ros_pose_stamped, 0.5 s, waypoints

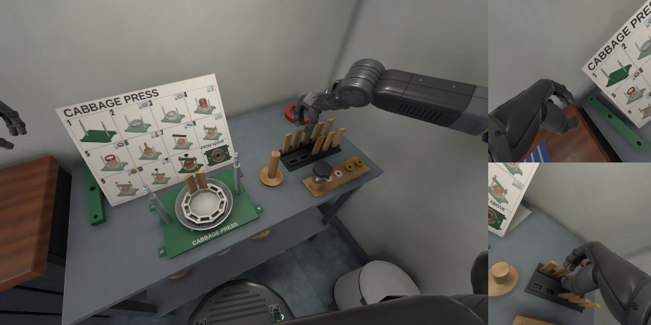R 527 -270 164, 2 0 -100, 98 21 2, 18, tips 15 30 124, 24 63 125, 6 63 125, -10 40 66, -22 40 59. L 491 448 257, 0 0 -100, -100 -7 0, 29, tips 15 -25 124, 23 -69 125, 6 -69 125, -10 -40 66, -21 -39 60. Base. Head -9 49. Camera 89 -12 574, 61 -10 -78, -16 -99 1
right_pose: {position: {x: 0.5272, y: -0.2704, z: 0.1642}, orientation: {x: 0.629, y: 0.777, z: 0.006, w: 0.006}}
right_gripper: {position: 0.0180}
right_thumb: {thumb_x: 0.0148, thumb_y: 0.0303, thumb_z: 0.1240}
right_index: {index_x: 0.0241, index_y: 0.0633, index_z: 0.1254}
right_middle: {middle_x: 0.0060, middle_y: 0.0633, middle_z: 0.1251}
right_ring: {ring_x: -0.0103, ring_y: 0.0401, ring_z: 0.0656}
right_little: {little_x: -0.0217, little_y: 0.0396, little_z: 0.0594}
left_pose: {position: {x: 0.4907, y: 0.4479, z: 0.2567}, orientation: {x: -0.732, y: 0.681, z: 0.001, w: 0.000}}
left_gripper: {position: 0.0287}
left_thumb: {thumb_x: 0.0151, thumb_y: -0.0251, thumb_z: 0.1245}
left_index: {index_x: 0.0234, index_y: -0.0687, index_z: 0.1255}
left_middle: {middle_x: 0.0064, middle_y: -0.0688, middle_z: 0.1252}
left_ring: {ring_x: -0.0099, ring_y: -0.0403, ring_z: 0.0660}
left_little: {little_x: -0.0215, little_y: -0.0392, little_z: 0.0598}
base: {forward: 0.0000, left: 0.0000, turn_left: 0.000}
head: {pan: -0.159, tilt: 0.855}

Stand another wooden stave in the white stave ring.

right_pose: {position: {x: 0.5252, y: -0.3471, z: 0.1311}, orientation: {x: 0.602, y: 0.798, z: -0.001, w: -0.001}}
right_gripper: {position: 0.0181}
right_thumb: {thumb_x: 0.0150, thumb_y: 0.0309, thumb_z: 0.1240}
right_index: {index_x: 0.0241, index_y: 0.0626, index_z: 0.1254}
right_ring: {ring_x: -0.0103, ring_y: 0.0401, ring_z: 0.0655}
right_little: {little_x: -0.0212, little_y: 0.0397, little_z: 0.0591}
left_pose: {position: {x: 0.4904, y: 0.4474, z: 0.2572}, orientation: {x: -0.732, y: 0.681, z: 0.001, w: 0.000}}
left_gripper: {position: 0.0289}
left_thumb: {thumb_x: 0.0153, thumb_y: -0.0255, thumb_z: 0.1245}
left_ring: {ring_x: -0.0099, ring_y: -0.0403, ring_z: 0.0658}
left_little: {little_x: -0.0213, little_y: -0.0392, little_z: 0.0598}
